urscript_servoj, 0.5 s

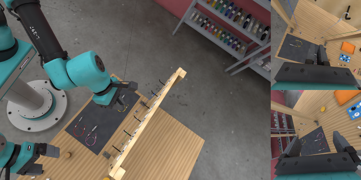R joints -3 19 119 56 -16 153, 595 -262 253, 77 4 -64, -40 -75 -53, 94. L joints -27 39 89 -52 31 -121, 760 1 363, 61 -13 -78, -7 -99 11, 11. Camera 764 -145 897, 6 39 -92, 93 32 20
servoj([-0.0604, 0.3391, 2.0693, 0.9760, -0.2722, 2.6756]) # right
rq_move(0) # right
servoj([-0.4632, 0.6800, 1.5564, -0.9046, 0.5357, -2.1181]) # left
rq_move(224) # left

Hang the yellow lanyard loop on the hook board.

servoj([-0.0605, 0.3393, 2.0691, 0.9772, -0.2727, 2.6746]) # right
servoj([-0.4144, 0.7155, 1.5799, -0.7572, 0.5976, -1.9268]) # left
